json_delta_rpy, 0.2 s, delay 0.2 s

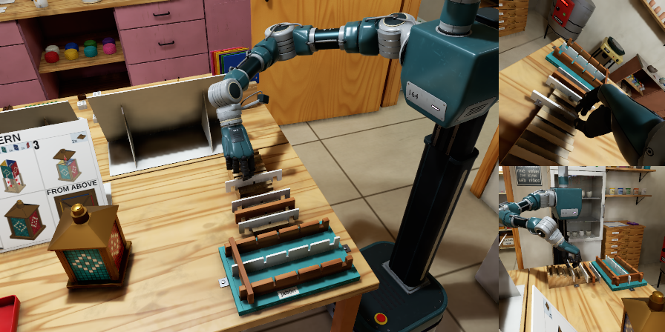R 549 -150 100, 0 1 -100, 16 99 1, 11, tips 15 34 124, 24 60 125, 6 60 125, -10 40 66, -21 39 60. Base. Camera 905 638 849, -33 -69 -64, -89 45 -3

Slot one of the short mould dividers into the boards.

{"arm": {"position": {"x": -0.9, "y": 0.8, "z": -10.2}, "rotation": {"roll": 0.1, "pitch": 0.0, "yaw": 0.5}}}
